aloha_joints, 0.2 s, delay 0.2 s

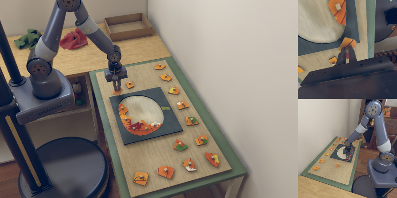R joints 23 37 110 0 34 78, 387 -139 886, 0 0 -100, -98 19 0, 11. Torso joints 540. Base. Camera -106 -1264 1915, 39 63 -67, 85 -53 0
[0.402, 0.639, 1.914, 0.000, 0.589, 1.362, 0.10, 0.540, 0.000, 0.000, 0.000]

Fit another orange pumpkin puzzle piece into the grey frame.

[0.543, 0.678, 1.831, 0.003, 0.632, 0.545, 0.00, 0.540, 0.000, 0.000, 0.000]
